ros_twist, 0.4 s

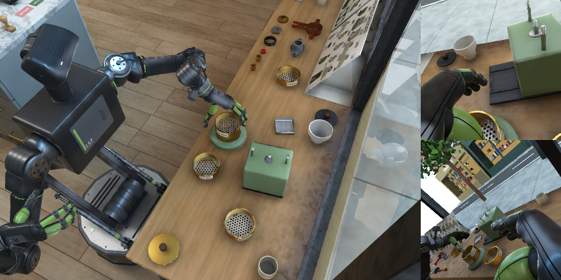R 228 -285 290, -6 99 -14, 100 7 6, 96, tips 15 -12 123, 21 106 124, 4 106 125, -13 107 122, -28 104 102. L 473 233 143, 19 -26 -95, -89 -45 -6, 96, tips 15 20 119, 21 -114 119, 3 -115 120, -13 -115 117, -28 -112 97. Base. Camera 798 -412 1085, -30 49 -82, 89 46 -5

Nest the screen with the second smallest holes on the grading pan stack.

right_twist: {linear: {x: 0.001, y: -0.001, z: -0.001}, angular: {x: 0.00, y: 0.00, z: 0.00}}
right_gripper: {position: 0.096}
right_thumb: {thumb_x: 0.000, thumb_y: 0.000, thumb_z: 0.000}
right_index: {index_x: 0.000, index_y: 0.000, index_z: 0.000}
right_middle: {middle_x: 0.000, middle_y: 0.000, middle_z: 0.000}
right_ring: {ring_x: 0.000, ring_y: 0.000, ring_z: 0.000}
right_little: {little_x: 0.000, little_y: 0.000, little_z: 0.000}
left_twist: {linear: {x: 0.049, y: -0.219, z: 0.052}, angular: {x: -0.02, y: -0.01, z: -0.22}}
left_gripper: {position: 0.096}
left_thumb: {thumb_x: 0.000, thumb_y: 0.000, thumb_z: 0.000}
left_index: {index_x: 0.000, index_y: 0.000, index_z: 0.000}
left_middle: {middle_x: 0.000, middle_y: 0.000, middle_z: 0.000}
left_ring: {ring_x: 0.000, ring_y: 0.000, ring_z: 0.000}
left_little: {little_x: 0.000, little_y: 0.000, little_z: 0.000}
cmd_vel: {linear: {x: 0.000, y: 0.000}, angular: {z: 0.000}}
